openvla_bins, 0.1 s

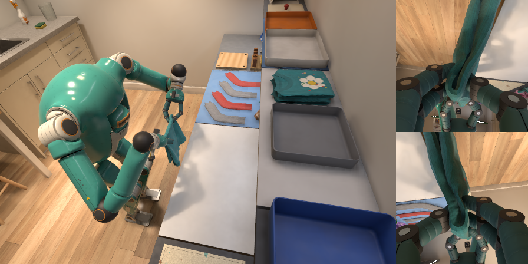R -151 34 983, 15 0 99, -98 -15 15, 2, tips 0 -12 146, 12 7 148, -12 7 148. L -126 -60 1070, -15 99 4, 98 15 -14, 2, tips 0 7 145, 12 -13 148, -12 -12 148. Base. Camera 877, -7 -70 -71

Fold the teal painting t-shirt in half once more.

130 131 130 131 123 132 0 128 128 128 128 128 128 128 128 128 131 131 130 129 123 133 0 128 128 128 128 128 128 128 128 128 128 128 128
